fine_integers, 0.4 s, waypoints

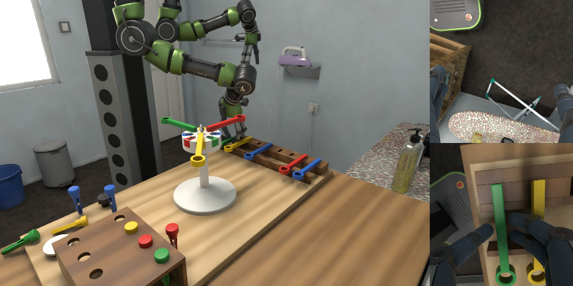R 374 -58 58, 4 10 -99, 91 -42 0, 19, tips 0 -19 145, 12 18 147, -12 17 147. L 330 382 260, 0 0 -100, 17 99 0, 126, tips 0 75 145, 12 -74 147, -12 -74 147. Base. Camera 655 -944 449, -34 85 -41, 93 36 -3
37391,-5786,5849,-25901,-16615,-1335,1894,0,-1853,14530,1152,1771,14677,-1152,1731,14690,32958,38239,25982,2636,31277,-38,12610,0,7518,14543,1152,-7410,14653,-1151,-7409,14653,0,0,0

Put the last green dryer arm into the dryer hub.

37400,-5788,5829,-25900,-16613,-1336,596,0,-1183,14530,1151,1030,14683,-1151,928,14700,32970,38230,25983,2635,31267,-22,12610,0,7519,14543,1151,-7410,14652,-1151,-7410,14652,-14,-8,1
